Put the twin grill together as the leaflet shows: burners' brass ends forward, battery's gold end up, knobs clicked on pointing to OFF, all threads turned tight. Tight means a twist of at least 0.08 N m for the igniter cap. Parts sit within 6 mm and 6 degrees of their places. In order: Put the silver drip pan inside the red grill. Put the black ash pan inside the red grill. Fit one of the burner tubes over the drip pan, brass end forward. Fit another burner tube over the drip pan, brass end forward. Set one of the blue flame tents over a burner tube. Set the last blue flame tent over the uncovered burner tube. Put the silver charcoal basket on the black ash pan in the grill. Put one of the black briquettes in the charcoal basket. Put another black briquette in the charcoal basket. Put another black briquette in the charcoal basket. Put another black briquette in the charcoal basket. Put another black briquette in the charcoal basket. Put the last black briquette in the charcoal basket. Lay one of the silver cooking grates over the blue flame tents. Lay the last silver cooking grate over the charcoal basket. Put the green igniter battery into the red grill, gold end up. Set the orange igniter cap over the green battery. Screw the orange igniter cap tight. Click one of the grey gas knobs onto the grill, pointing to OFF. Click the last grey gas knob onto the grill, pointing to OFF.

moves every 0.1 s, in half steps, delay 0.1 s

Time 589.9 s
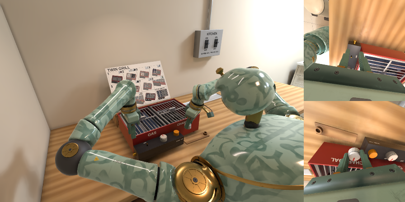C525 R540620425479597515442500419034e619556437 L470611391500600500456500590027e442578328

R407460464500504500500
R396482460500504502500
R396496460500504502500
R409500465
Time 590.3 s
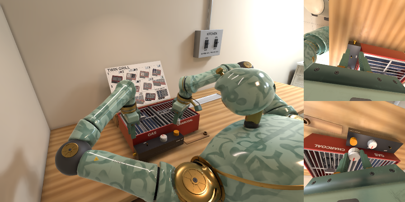C525 R520613417480597515440501420034e597552429 L470611391500600500456500590027e442578328

R425500470501502504500
R449502480501502504500
R469502488
hold
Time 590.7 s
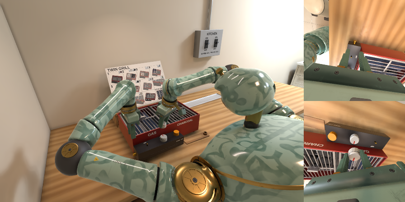C525 R506613411480597516438500421034e586554423 L470611391500600500456500590027e442578328

R498500498
hold
hold
B500504504
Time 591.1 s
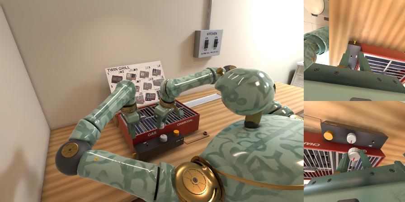C525 R504613411479597516438500421034e585554423 L470611391500600500456500590027e442578328

B500514516
B501524527
B501528531
B500521524
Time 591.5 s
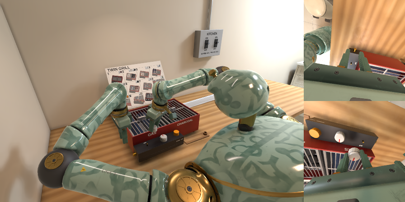C525 R487613399479597514445500417034e570554419 L454611377501600501449500586027e434578314

B500509510
hold
hold
hold
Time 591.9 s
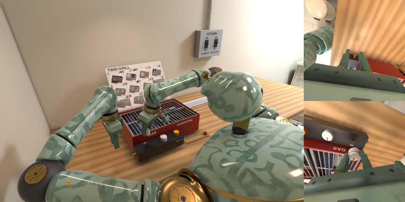C525 R487613399478597514446500416034e566554417 L454611376500600500448500586027e432578311

R497498496
hold
hold
hold
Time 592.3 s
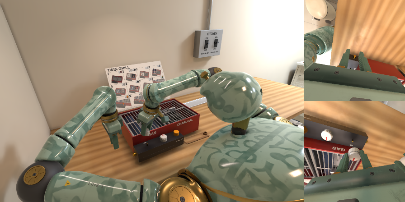C525 R486613398478597514446500416034e566554417 L454611376500600500448500586027e432578311

hold
R502510498
R502520498
R502520500
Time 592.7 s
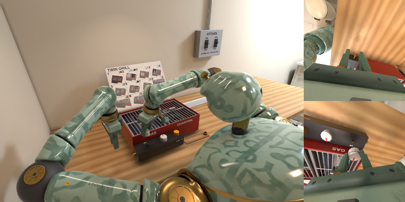C525 R486615398478597514446500416034e566555418 L454611376500600501448500586027e432578311

R502514498
hold
R500500500
R500500500
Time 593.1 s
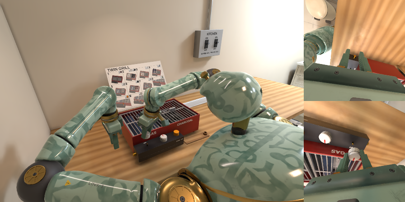C525 R486617398478597514446500416034e565556418 L454611376500600501448500586027e432578311

hold
hold
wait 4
R502510500
R502524500
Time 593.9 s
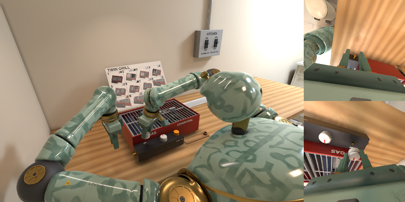C525 R486618398478597514446500416034e565556418 L454611376500600501448500586027e432578311

R502536502500502500500
R502542502
R502534500
R502522500
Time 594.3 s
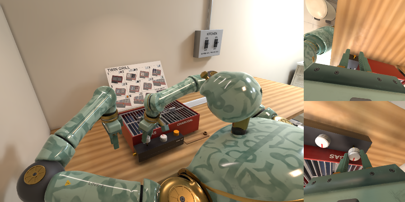C525 R487626399478597514445500417034e564560420 L454611376500600500448500586027e432578311

R502512500
R502508500
R500510500
R500514500
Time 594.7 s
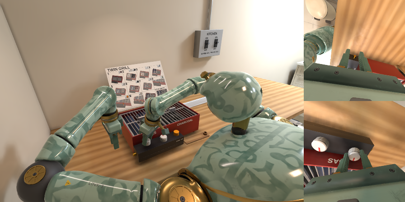C525 R487628399478596514445500417034e564561420 L454611376500600501448500586027e432578311

hold
hold
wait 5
R500504500
R502496500
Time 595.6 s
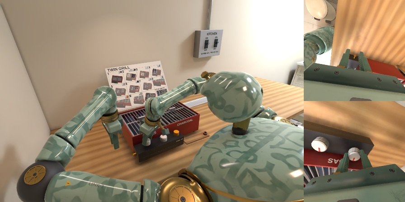C525 R487628399478597514445500417034e564561420 L454611376500600501448500586027e432578311

R502494498
hold
R500500498
R500506500
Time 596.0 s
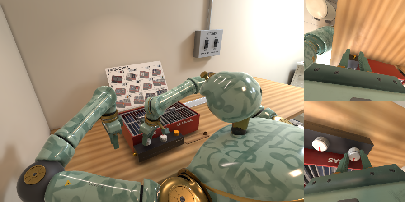C525 R487627398478597514445500417034e564561420 L454611376500600501448500586027e432578311

R500510500
R502508498
R502510498
hold
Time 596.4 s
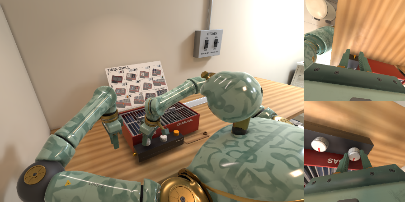C525 R487628399478596515445500417034e564561420 L454611376500600501448500586027e432578311

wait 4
R502502498
R502496498
R500494500
hold
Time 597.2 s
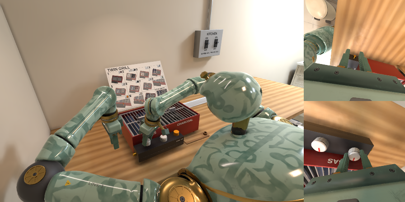C525 R487628398478597514445500417034e564561420 L454611376500600500448500586027e432578311

R500502500
R500506500
R500508500
R500508498
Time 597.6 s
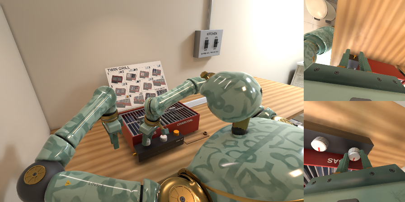C525 R487628399478597514445500417034e564561420 L454611376500600501448500586027e432578311

R500510498
hold
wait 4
R500502500
R502496498
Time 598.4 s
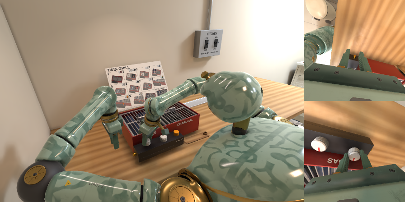C525 R487628399478597514445500417034e564561420 L454611376500600501448500586027e432578311

R502494498
hold
R502502498
R502506500
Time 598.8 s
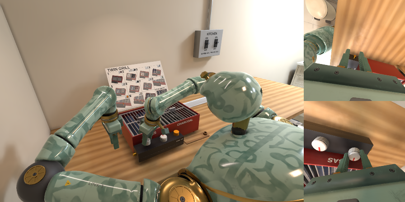C525 R487628398478597514445500417034e564561420 L454611376500600501448500586027e432578311

R502508500
R502508500
R500508500
hold
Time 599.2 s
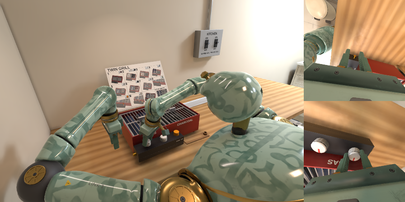C525 R487629398479597514445500417034e564561420 L454611376500600500448500586027e432578311

hold
R500508500
R500516500
R500516498
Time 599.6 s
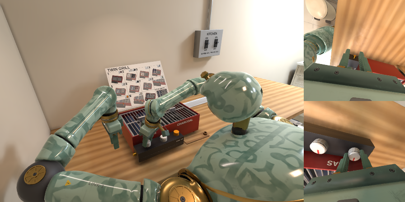C525 R487631398478597514445500417034e563562421 L454611376500600501448500586027e432578311

R500512500
R500516500
R500520500
hold
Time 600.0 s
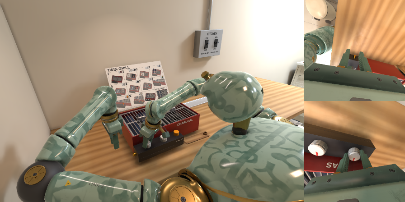C525 R487632398478596515445500417034e563563421 L454610375500600501448500586027e432578311

R498518500
R498512500
R498506500
R498498500
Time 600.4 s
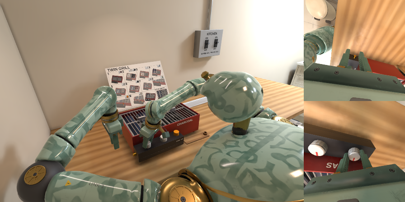C525 R487632398478596515445500417034e563563421 L454611376500600501448500586027e432578311

R498494500
R498492500
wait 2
R500498500500500500500
hold
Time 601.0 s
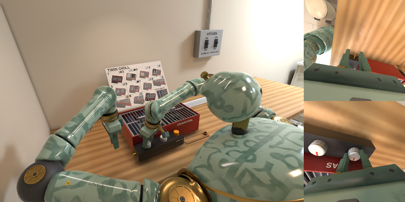C525 R487632398479597514445500417034e563562421 L454611376500600501448500586027e432578311

hold
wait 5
R500498500500500500512
hold
hold
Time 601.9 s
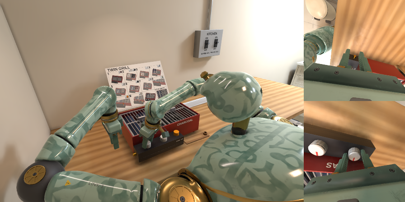C525 R487631398479597514445500417046e563562421 L454611376500600501448500586027e432578311

R502500498
R502496498
R500478498
R500454500
R500432500
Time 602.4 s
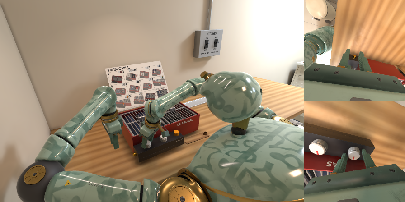C525 R487626398479597514445500417046e564560420 L454611376500600500448500586027e432578311

R504414497
R510400488
R523398475
R547418452
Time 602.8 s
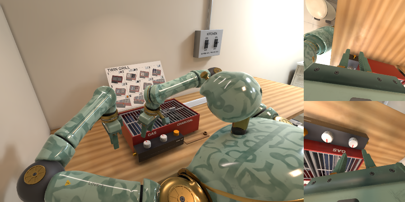C525 R488609397479597514445500417046e568550416 L454611376500600500448500586027e432578311

R564446434500500500540 L502498500500500500540
R566474432500500500540 L502498500500500500540
R559492439500500498540 L500500500500500500540
R542500457498500498524e516488499 L500500498500500500540
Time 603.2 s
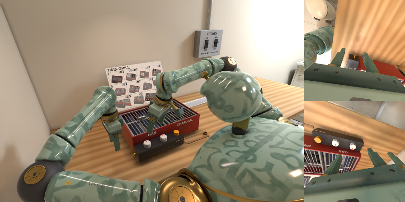C525 R501598384478596515445500417100e577540412 L454611376501600500448500586079e432578311

R527502474e504506509 L500498498500500500530
R514502489e497508507
Re496504503
hold
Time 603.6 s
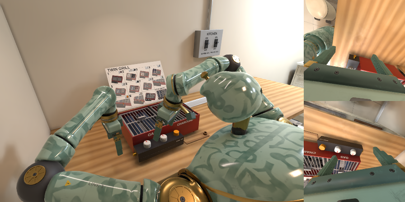C525 R506598379478597514445499417110e578540413 L454611376501600500448500586109e432578311

L502500500
hold
hold
R500500498 L502498500
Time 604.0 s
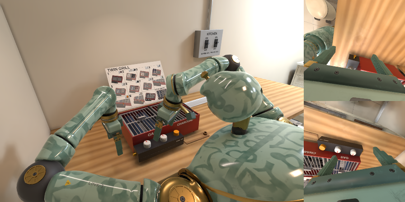C525 R506598379478597514445499417110e577540413 L454611376501600500448500586109e432578311

hold
hold
hold
hold
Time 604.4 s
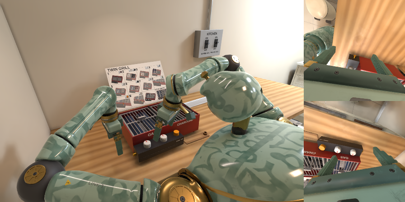C525 R506599379478597514445499417110e577540413 L454611376501600500448500586109e432578311

hold
hold
hold
hold
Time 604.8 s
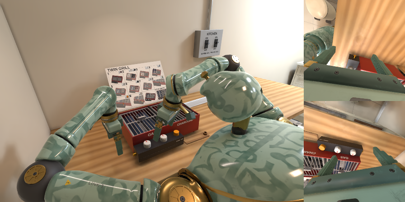C525 R506599379478597514445499417110e577540413 L454611376501600500448500586109e432578311

hold
hold
hold
hold
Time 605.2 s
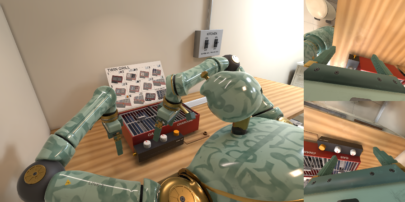C525 R506599379478597514445499417110e577540413 L454611376501600500448500586109e432578311

done
